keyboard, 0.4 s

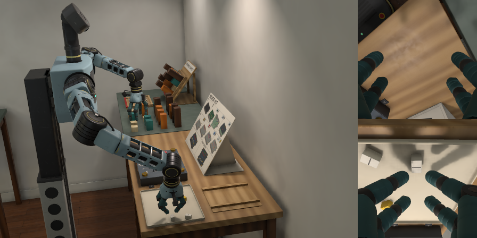R -68 848 1380, -7 94 34, -98 0 -20, 19, tips 18 -18 131, 19 17 131, -19 17 131, -19 -17 131. L -251 745 2148, 0 100 0, 44 0 90, 80, tips 19 48 131, 19 -48 131, -19 -47 131, -19 47 131. Base. Camera 902, -2 34 94, 100 4 0

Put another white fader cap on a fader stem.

R> d1 f7 w2
